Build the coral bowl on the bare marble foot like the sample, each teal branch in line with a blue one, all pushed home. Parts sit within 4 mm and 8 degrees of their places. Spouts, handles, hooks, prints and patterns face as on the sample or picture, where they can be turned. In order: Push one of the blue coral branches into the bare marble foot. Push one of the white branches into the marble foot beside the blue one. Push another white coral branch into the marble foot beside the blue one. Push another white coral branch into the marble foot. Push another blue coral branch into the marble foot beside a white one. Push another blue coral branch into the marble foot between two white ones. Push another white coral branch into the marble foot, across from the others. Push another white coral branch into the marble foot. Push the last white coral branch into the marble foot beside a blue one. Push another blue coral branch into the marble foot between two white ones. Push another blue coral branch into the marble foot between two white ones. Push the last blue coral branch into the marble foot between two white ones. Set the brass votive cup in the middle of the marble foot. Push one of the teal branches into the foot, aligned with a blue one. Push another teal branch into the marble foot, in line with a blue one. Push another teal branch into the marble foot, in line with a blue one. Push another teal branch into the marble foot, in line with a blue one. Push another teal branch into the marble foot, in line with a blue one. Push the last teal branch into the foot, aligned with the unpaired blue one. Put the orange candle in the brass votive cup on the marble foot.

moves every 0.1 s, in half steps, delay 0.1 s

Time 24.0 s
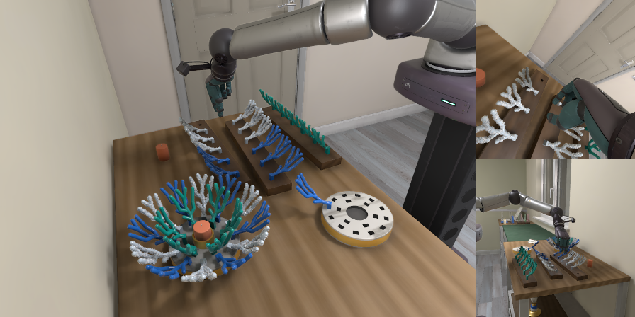C534 R475597461505600502464500593011t515529625i515565625m507544574r490541566l479539560e560522392

R458550557
R471540539
hold
R492512510
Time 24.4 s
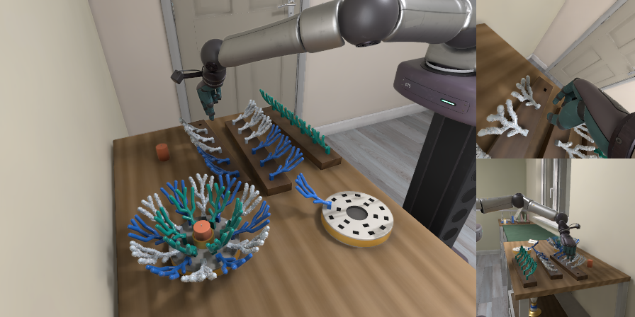C534 R470604468505600503461500592011t515529625i515565625m507544574r490541566l479539560e554526399

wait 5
R502498500
hold
hold
R498504498
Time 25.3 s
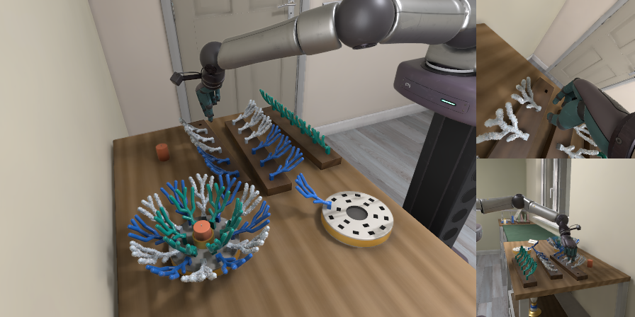C534 R469604469505600503461499592011t515529625i515565625m507544574r490541566l479539560e554527400

R496512496498498500500
R490526494
R486538492
R486546492
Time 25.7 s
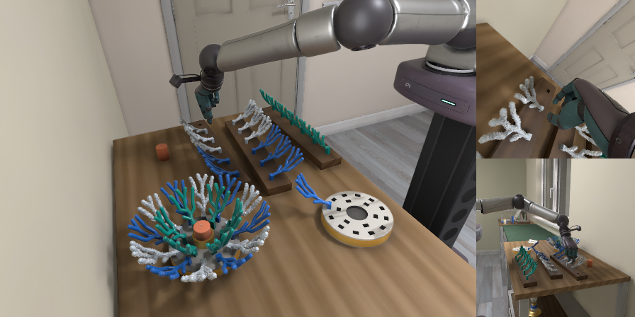C534 R468607468505600502460500592011t515529625i515565625m507544574r490541566l479539560e553529401

R488546494t500506500i500495500
R494538498
R498528500t500506500
R500516500t500505500i501495500
